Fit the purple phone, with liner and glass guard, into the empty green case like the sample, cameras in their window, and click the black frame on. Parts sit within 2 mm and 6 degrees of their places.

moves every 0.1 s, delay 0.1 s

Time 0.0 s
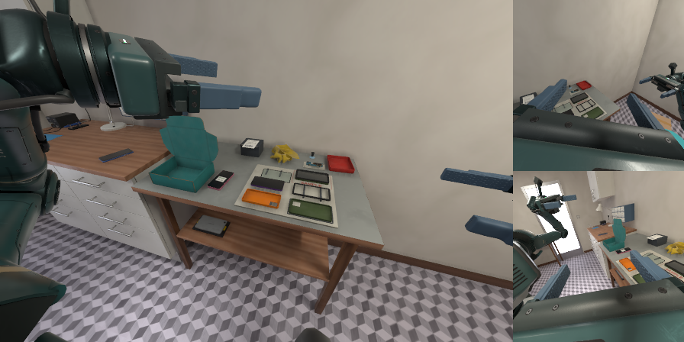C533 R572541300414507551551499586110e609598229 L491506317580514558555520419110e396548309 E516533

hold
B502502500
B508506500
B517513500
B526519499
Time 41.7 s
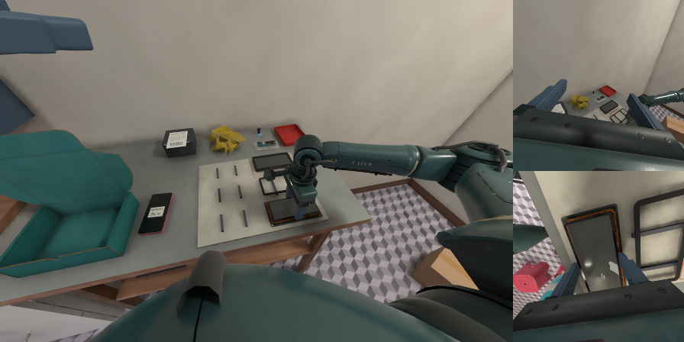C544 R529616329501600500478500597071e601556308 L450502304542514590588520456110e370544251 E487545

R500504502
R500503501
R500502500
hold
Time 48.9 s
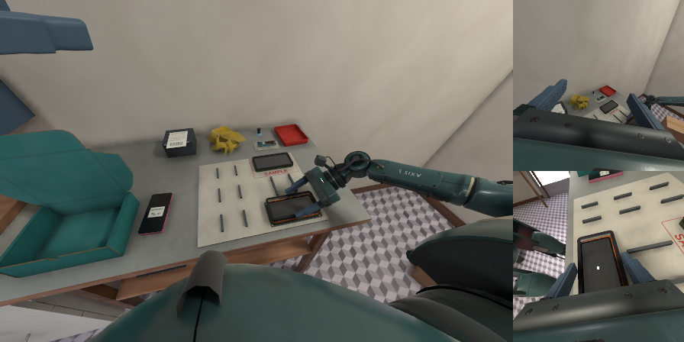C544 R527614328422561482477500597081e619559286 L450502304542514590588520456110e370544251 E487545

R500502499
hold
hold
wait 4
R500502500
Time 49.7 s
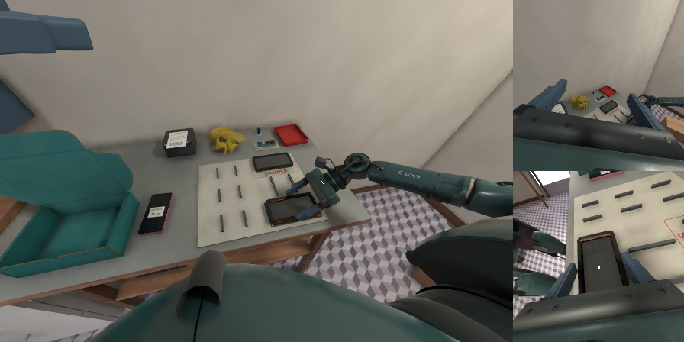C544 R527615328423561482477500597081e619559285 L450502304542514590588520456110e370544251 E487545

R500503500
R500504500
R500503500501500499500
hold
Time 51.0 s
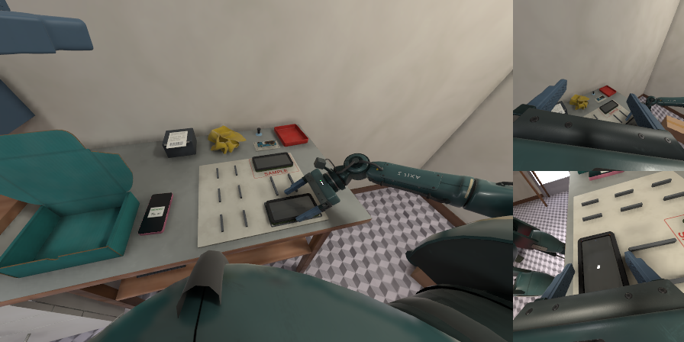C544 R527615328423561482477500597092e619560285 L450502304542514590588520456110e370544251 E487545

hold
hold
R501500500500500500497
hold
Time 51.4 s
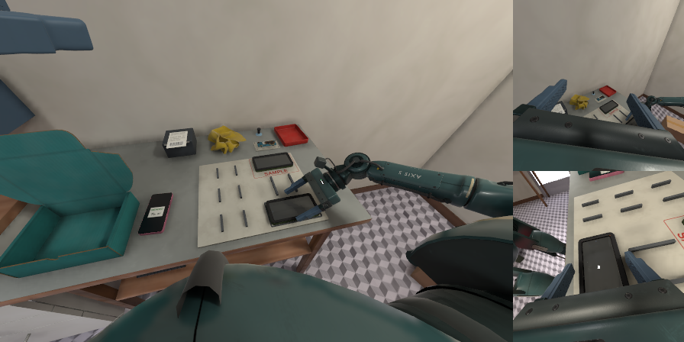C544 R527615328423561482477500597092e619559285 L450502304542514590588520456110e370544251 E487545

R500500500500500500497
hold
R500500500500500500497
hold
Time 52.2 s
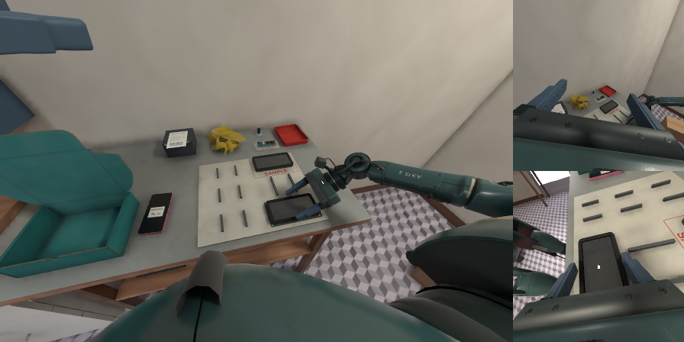C544 R527615328423561482477500597080e620559285 L450502304542514590588520456110e370544251 E487545

R500500500500500500497
hold
R500500500500500500497
hold
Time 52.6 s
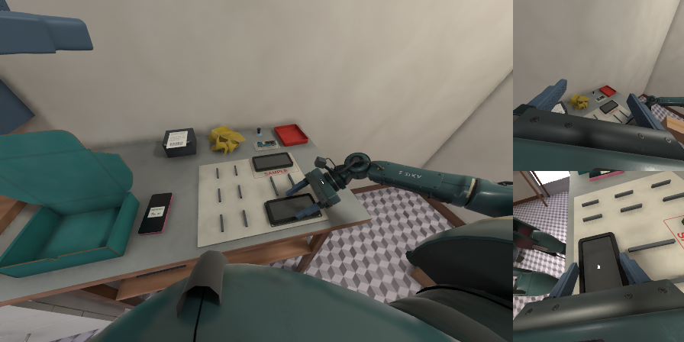C544 R527615328423561482477500597074e620559285 L450502304542514590588520456110e370544251 E487545

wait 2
R500501500
R500502499
R500503499500500500497
R500504500
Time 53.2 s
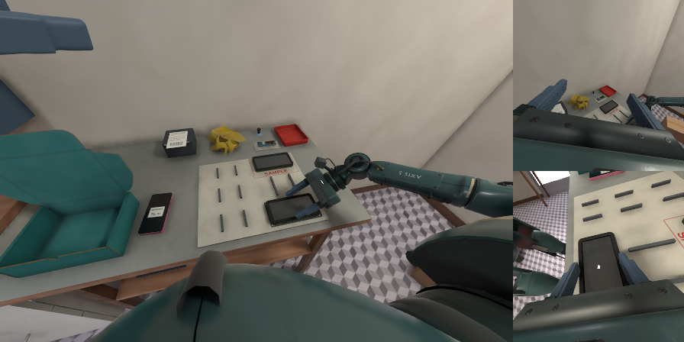C544 R527615328423561482477500597071e620559285 L450502304542514590588520456110e370544251 E487545

R500505500
R500507500
R500509500
R501511500
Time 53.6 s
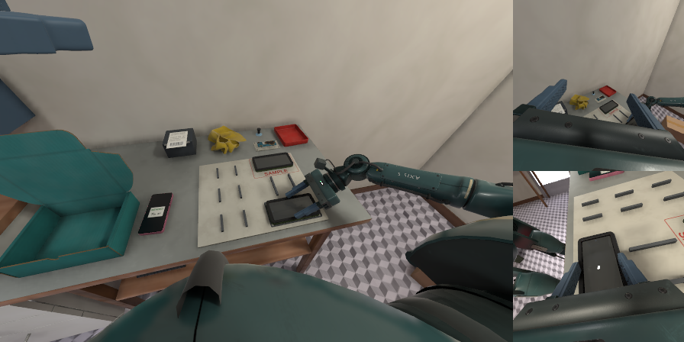C544 R527616328422560482477500597068e619560286 L450502304542514590588520456110e370544251 E487545

R501513499
R501515498
R502517499
R502519499
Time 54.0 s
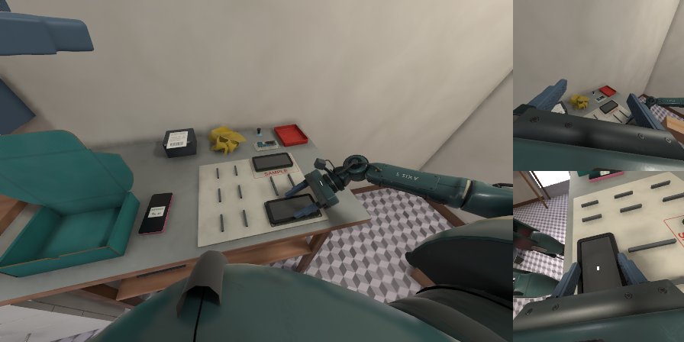C544 R527616329421559482477500597068e619561286 L450502304542513590588520456110e371544251 E487545

R500501501500500500500
hold
hold
hold
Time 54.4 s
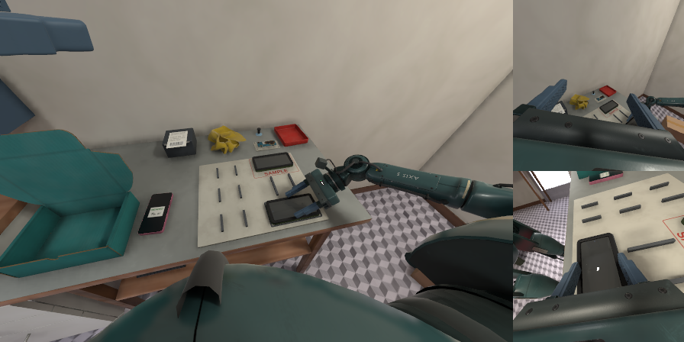C544 R527616329420558482478500597068e619561285 L450502304542514590588520456110e370544250 E487545

hold
hold
R501500500
R501499500
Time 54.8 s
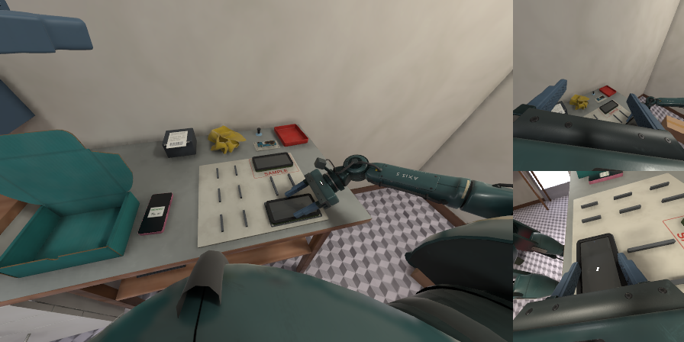C544 R527616329421558482478500597068e619561285 L450502304542514590588520456110e370544251 E487545

R500498500
R499498500500500500523
R500498500
R500499500
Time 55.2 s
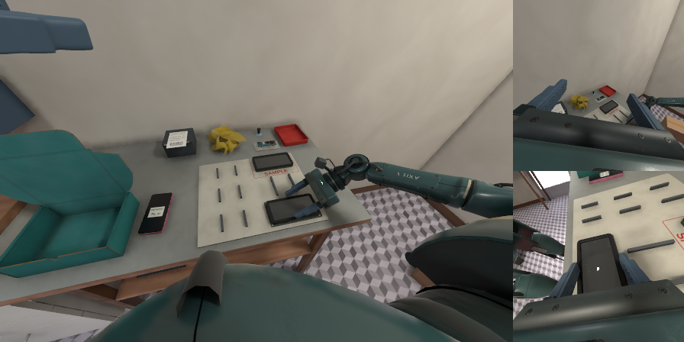C544 R527615329421559482478500597077e619560285 L450502304542514590588520456110e370544251 E487545

hold
hold
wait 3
R501503499
R502504498
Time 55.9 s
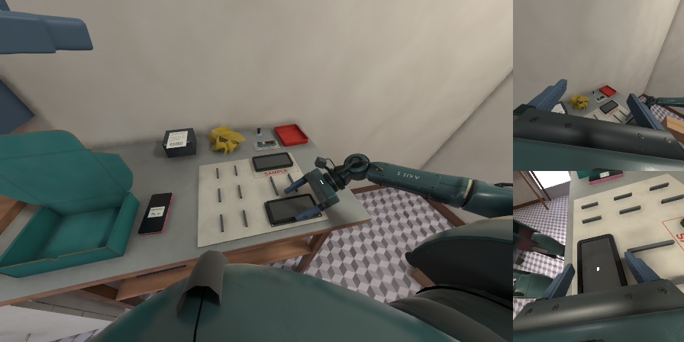C544 R527615329421559482477500597091e619560285 L450502304542514590588520456110e370544251 E487545

R502504498
hold
hold
R500501500500500500497
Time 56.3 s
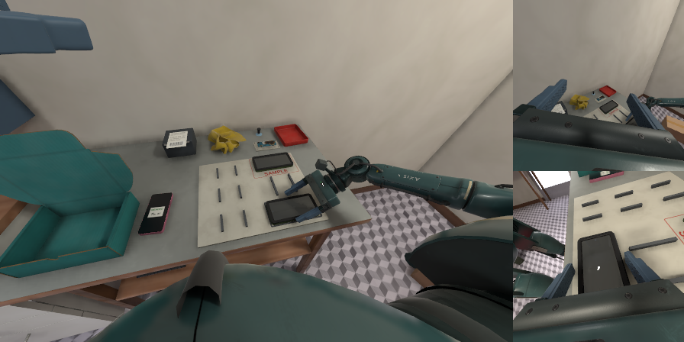C544 R527616328421559482477500597091e619561285 L450502304542514590588520456110e370544251 E487545

hold
hold
R500500500500500500497
hold
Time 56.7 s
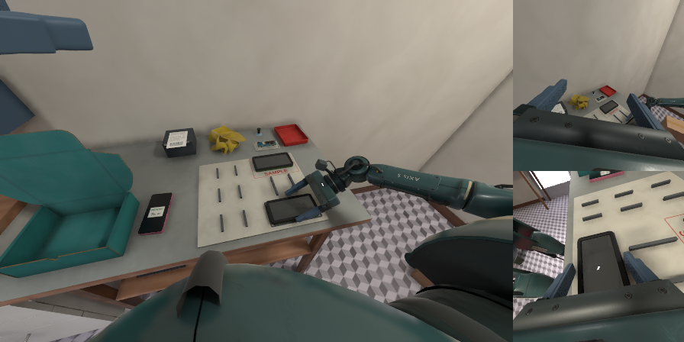C544 R527617328421559482477500597085e619561285 L450502304542514590588520456110e370544251 E487545

R500500500500500500497
hold
R500500500500500500497
hold
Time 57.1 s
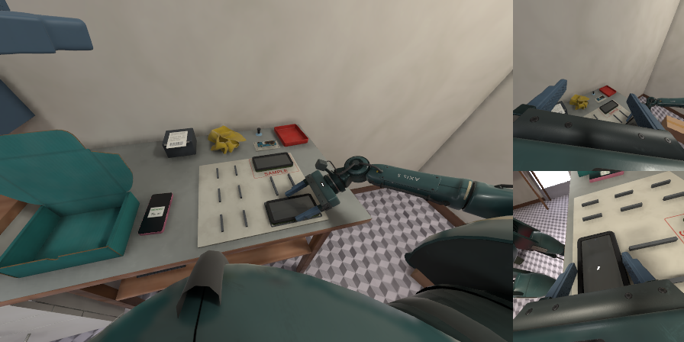C544 R527617328421559482477500597082e619561285 L450502304542514590588520456110e370544251 E487545

hold
hold
R500499500
hold
R500498500
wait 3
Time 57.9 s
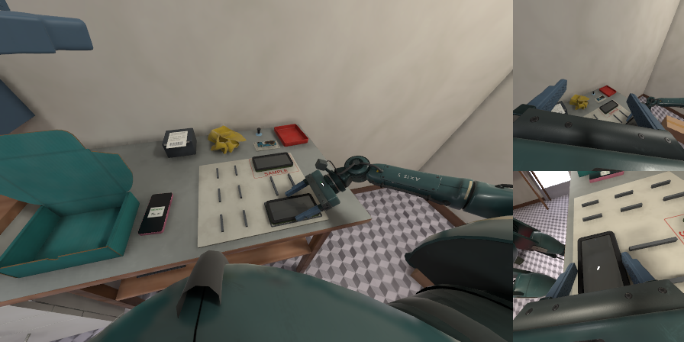C544 R527616328421559482477500597081e619560285 L450502304542514590588520456110e370544251 E487545

R500499500
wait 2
R500500500
R500501500
hold
R500501500500500501513
R500500500
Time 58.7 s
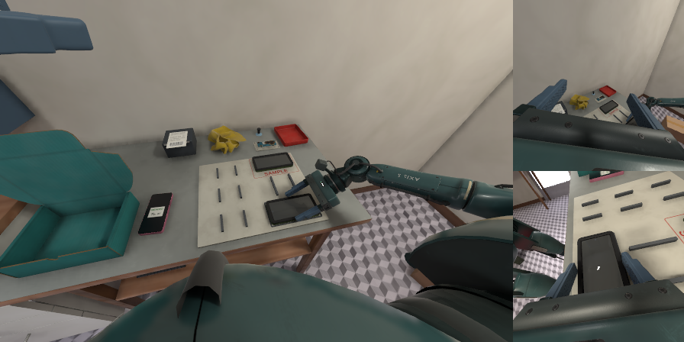C544 R527617328421559482477500597081e619561285 L450502304542514590588520456110e370544251 E487545

hold
hold
R500499500
R501493500
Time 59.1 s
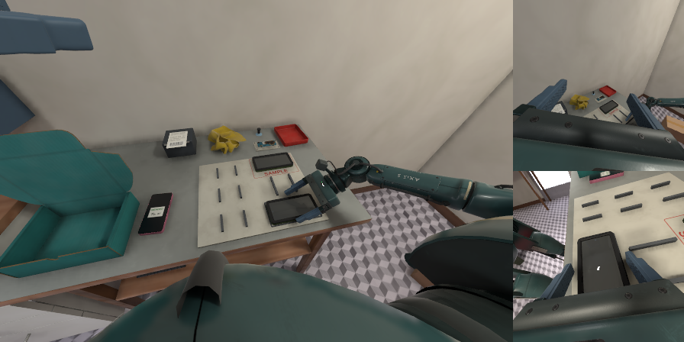C544 R527617328421558482477500597094e619561285 L450502304542514590588520456110e370544251 E487545

R502484500
R506473501
R511465502
R516463503
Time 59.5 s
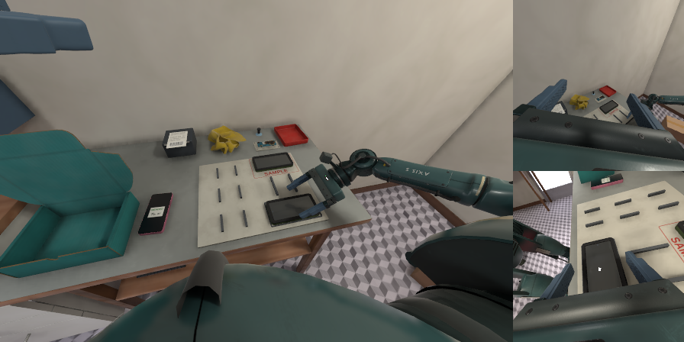C544 R529608328421558482478500597094e621558284 L450502304542514590588520456110e370544251 E487545

R519466504
R518472504
R516479504
R512486503500499500500
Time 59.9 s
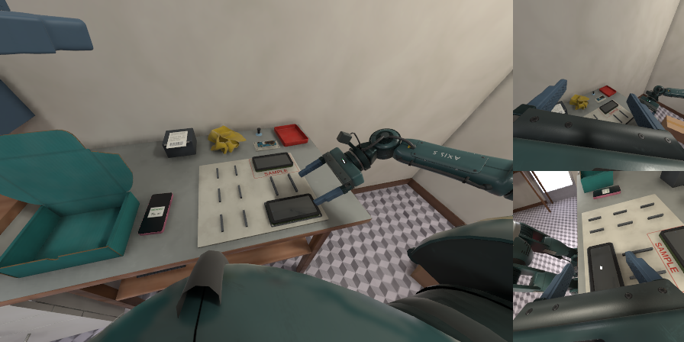C544 R537595330421558482478500598094e624550280 L450502304542514590588520456110e370544251 E487545

R507492502
R503497501
hold
R500500500
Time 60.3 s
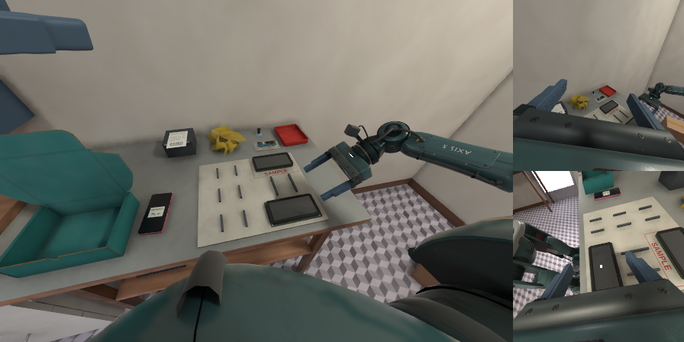C544 R540592331421558482477500597094e625548279 L450502304542514590588520456110e370544251 E487545

hold
hold
hold
hold
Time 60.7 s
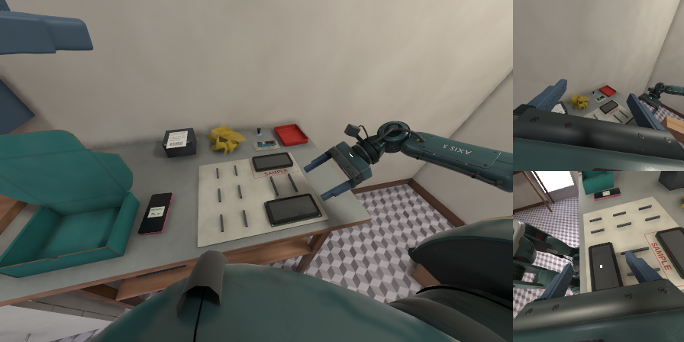C544 R540592331421558482477500597094e625548279 L450502304542514590588520456110e370544251 E487545

hold
hold
hold
hold
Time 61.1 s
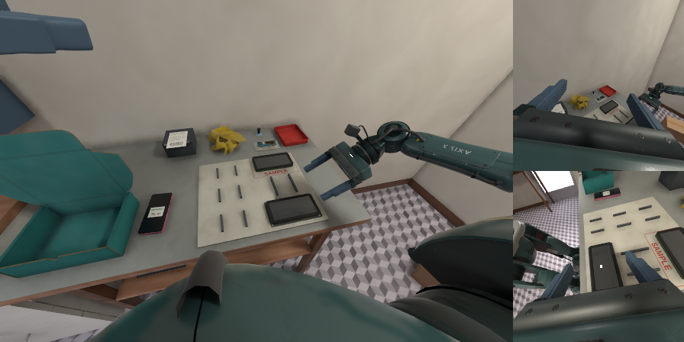C544 R539592331421558482477500597094e625548279 L450502304542514590588520456110e370544251 E487545

done
